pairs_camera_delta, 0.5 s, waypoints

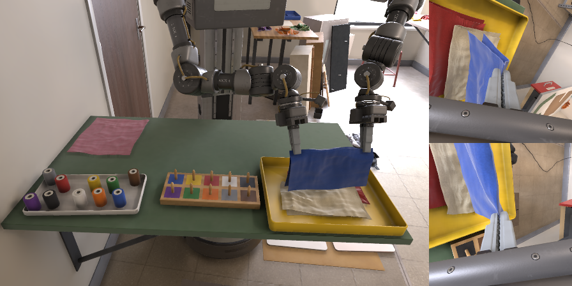R 237 21 832, 13 99 2, 8 1 -100, 2. L 445 15 844, -4 100 1, 8 1 -100, 2. Base. Camera 664, 1 -83 -55

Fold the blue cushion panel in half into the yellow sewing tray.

R: position x=+17 y=+42 z=-36 rotation rx=-1.1 ry=+3.8 rz=+2.7 grip=-2 | L: position x=+19 y=+50 z=-47 rotation rx=-0.9 ry=+3.9 rz=+2.1 grip=-2 | base forward=+0 left=+0 turn_left=+0.0
